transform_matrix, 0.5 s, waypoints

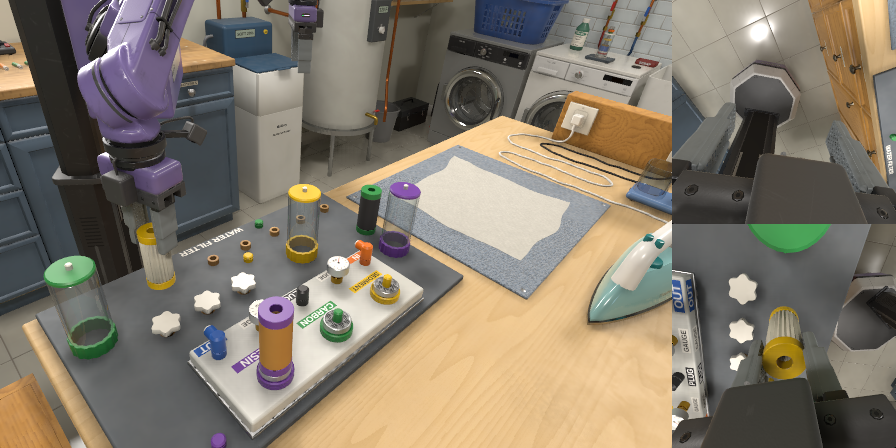R 132 -589 132, 0 0 -100, -79 61 0, 38. L 416 -74 248, 0 0 -100, 0 -100 0, 94. Base. Camera 244 -1114 509, 23 79 -56, 97 -22 8
right matrix: -0.610 -0.792 -0.002 0.132 -0.792 0.610 -0.003 -0.589 0.004 0.000 -1.000 0.132; gripper: 0.038
left matrix: 1.000 0.001 0.000 0.416 0.001 -1.000 0.000 -0.074 0.000 0.000 -1.000 0.248; gripper: 0.094
base: 0.000 0.000 0.000

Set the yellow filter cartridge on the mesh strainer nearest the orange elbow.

right matrix: -0.609 -0.793 -0.002 0.336 -0.793 0.609 -0.001 -0.629 0.002 0.000 -1.000 0.175; gripper: 0.033
left matrix: 1.000 0.001 -0.001 0.417 0.001 -1.000 -0.001 -0.075 -0.001 0.001 -1.000 0.247
